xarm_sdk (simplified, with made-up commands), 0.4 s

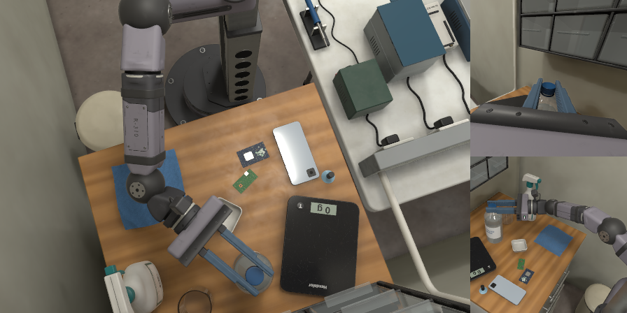R 11 774 206, -64 76 -9, 77 64 1, 32. Camera 46 695 987, -4 -20 -98, -98 18 1
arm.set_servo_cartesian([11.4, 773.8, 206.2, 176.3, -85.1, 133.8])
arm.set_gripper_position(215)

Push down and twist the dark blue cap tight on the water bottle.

arm.set_servo_cartesian([11.6, 775.4, 187.4, 183.6, -83.5, 116.4])
arm.set_gripper_position(150)
